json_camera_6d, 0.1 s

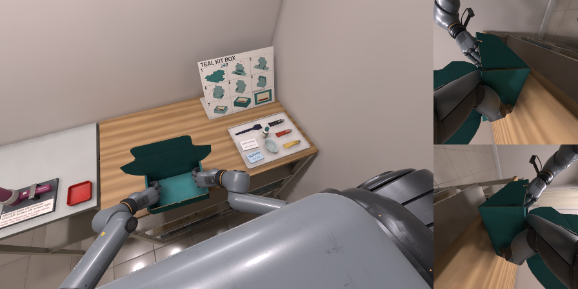R -63 133 784, -22 -18 96, -96 24 -17, 7, tips 17 36 122, 25 60 123, 6 59 124, -14 58 122. L -279 197 756, -25 -16 95, -95 25 -21, 4, tips 15 -33 123, 24 -53 124, 6 -54 124, -13 -54 120. Base. Camera 1613, 0 -55 -84
{"right": {"position": [-0.063, 0.133, 0.784], "rotation": [0.198, 0.954, 0.224, -0.956, 0.239, -0.172], "gripper": 0.007, "thumb": [0.017, 0.036, 0.122], "index": [0.025, 0.060, 0.123], "middle": [0.006, 0.059, 0.124], "ring": [-0.014, 0.058, 0.122]}, "left": {"position": [-0.279, 0.197, 0.756], "rotation": [0.203, 0.956, 0.213, -0.946, 0.248, -0.209], "gripper": 0.004, "thumb": [0.015, -0.033, 0.123], "index": [0.024, -0.053, 0.124], "middle": [0.006, -0.054, 0.124], "ring": [-0.013, -0.054, 0.120]}, "base": [0.000, 0.000, 0.000]}

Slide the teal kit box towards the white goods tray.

{"right": {"position": [-0.064, 0.132, 0.786], "rotation": [0.197, 0.955, 0.222, -0.955, 0.238, -0.175], "gripper": 0.000, "thumb": [0.018, 0.044, 0.120], "index": [0.024, 0.058, 0.123], "middle": [0.006, 0.056, 0.123], "ring": [-0.014, 0.055, 0.121]}, "left": {"position": [-0.277, 0.202, 0.761], "rotation": [0.197, 0.955, 0.224, -0.950, 0.242, -0.195], "gripper": 0.000, "thumb": [0.020, -0.060, 0.112], "index": [0.023, -0.041, 0.118], "middle": [0.006, -0.048, 0.121], "ring": [-0.013, -0.053, 0.120]}, "base": [0.000, 0.000, -0.001]}
